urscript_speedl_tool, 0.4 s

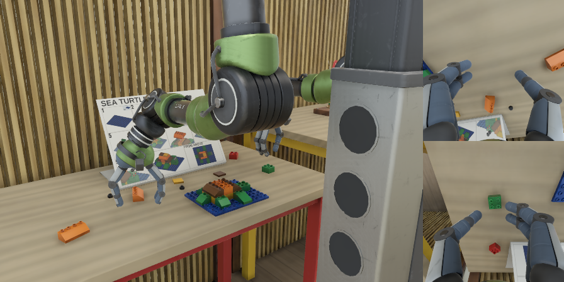R 197 356 1154, 1 100 0, -75 1 -66, 41, tips 0 -30 145, 12 29 147, -12 29 147. L -186 371 802, 1 100 1, -97 1 -24, 76, tips 0 47 146, 12 -46 147, -12 -46 147. Base. Camera 438, 0 27 96, 100 1 0

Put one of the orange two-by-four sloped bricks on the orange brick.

speedl(in_tool([-0.001, 0.002, 0.015, 0.00, 0.00, 0.00]), a=5) # right
rq_move(171) # right
set_thumb([0.000, 0.000, 0.000]) # right
set_index([0.000, 0.000, 0.000]) # right
set_middle([0.000, 0.000, 0.000]) # right
speedl(in_tool([0.015, 0.246, 0.014, 0.01, 0.01, -0.80]), a=5) # left
rq_move(101) # left
set_thumb([0.000, 0.000, 0.000]) # left
set_index([0.000, 0.000, 0.000]) # left
set_middle([0.000, 0.000, 0.000]) # left
set_base([0.000, 0.000, 0.000])
